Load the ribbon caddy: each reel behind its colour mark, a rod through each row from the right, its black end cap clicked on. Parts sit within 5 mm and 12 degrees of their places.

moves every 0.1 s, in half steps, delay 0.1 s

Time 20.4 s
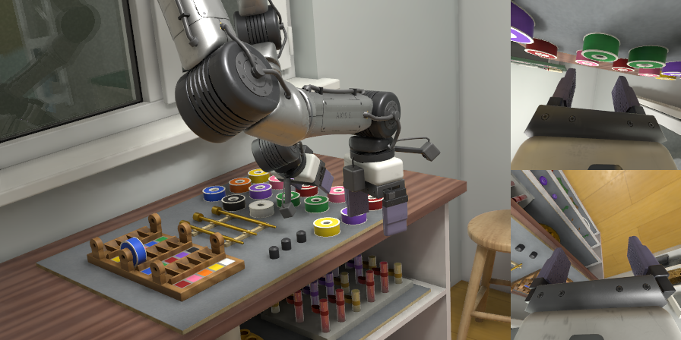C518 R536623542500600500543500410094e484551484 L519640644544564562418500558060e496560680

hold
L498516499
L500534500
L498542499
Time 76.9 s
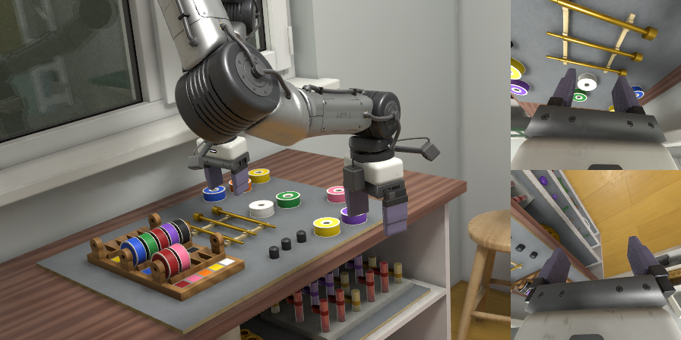C518 R536623542500600500543500410094e484551484 L473633631506599513423496564060e483551697

L510502604529496474500
L510500604532496473500
L508498603532496473500
L508498603531498475500
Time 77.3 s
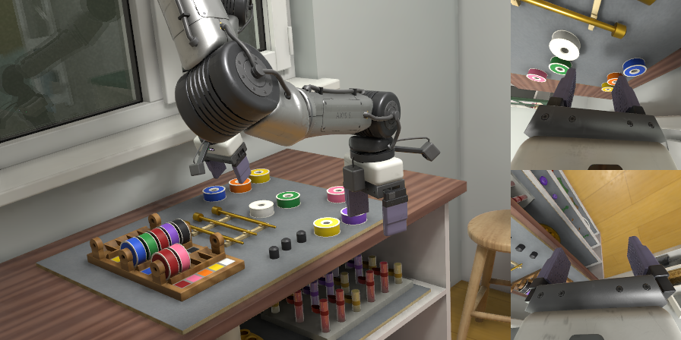C518 R536623542500600500543500410094e484551484 L475634653524591535421497561060e479546703

L507498605529498474500
L506500602529496474500
L506504598528496476500
L506514577523498482500
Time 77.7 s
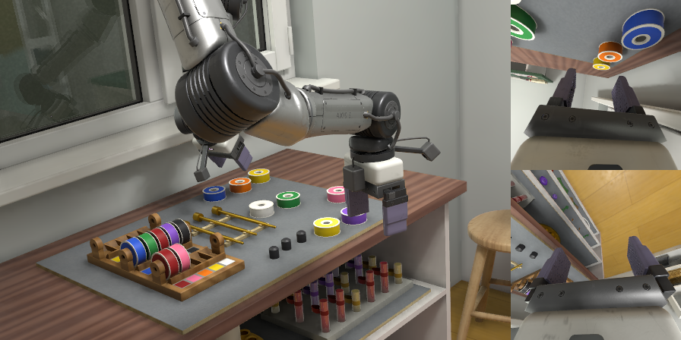C518 R536623542500600500543500410094e484551484 L476633676538575554419499559060e477543707

L503528547513498488500
L502534519
L502528505503500499500
L500516500
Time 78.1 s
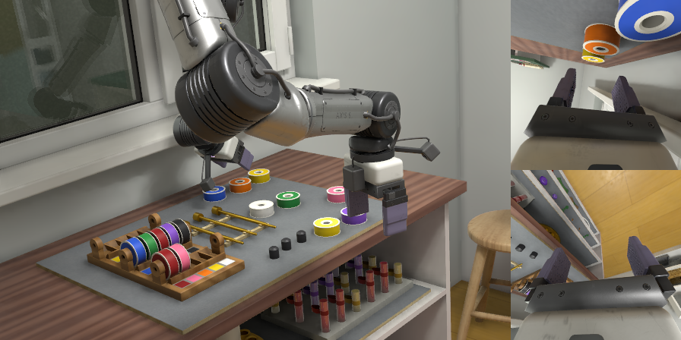C518 R536623542500600500543500410094e484551484 L477638687544565562418501557060e475544705

L500506500
hold
L500500500
hold
